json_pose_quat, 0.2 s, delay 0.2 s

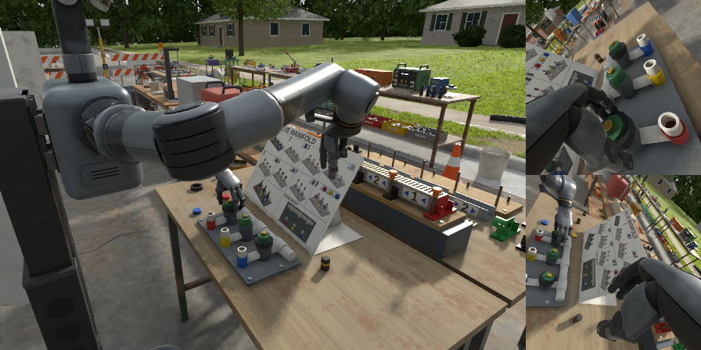R 520 -361 369, 0 0 -100, 54 84 0, 46, tips 17 16 124, 26 78 125, 6 78 125, -13 40 67. L 454 81 87, 0 0 -100, -36 93 0, 68, tips 17 -4 124, 27 -89 125, 6 -89 125, -13 -41 67. Base. Camera -14 -903 665, 49 78 -39, 85 -53 0
{"right": {"position": [0.520, -0.361, 0.369], "rotation": [0.003, -0.280, -0.960, 0.000], "gripper": 0.046, "thumb": [0.017, 0.016, 0.124], "index": [0.026, 0.078, 0.125], "middle": [0.006, 0.078, 0.125], "ring": [-0.013, 0.040, 0.067]}, "left": {"position": [0.454, 0.081, 0.087], "rotation": [0.001, -0.181, 0.984, 0.001], "gripper": 0.068, "thumb": [0.017, -0.004, 0.124], "index": [0.027, -0.089, 0.125], "middle": [0.006, -0.089, 0.125], "ring": [-0.013, -0.041, 0.067]}, "base": [0.000, 0.000, 0.000]}

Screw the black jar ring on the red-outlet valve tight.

{"right": {"index": [0.027, 0.078, 0.125], "ring": [-0.013, 0.040, 0.066]}, "left": {"position": [0.452, 0.079, 0.089], "rotation": [0.001, -0.185, 0.983, 0.001], "gripper": 0.056, "thumb": [0.017, -0.011, 0.124], "index": [0.027, -0.083, 0.125], "middle": [0.006, -0.081, 0.125], "ring": [-0.013, -0.041, 0.066]}}
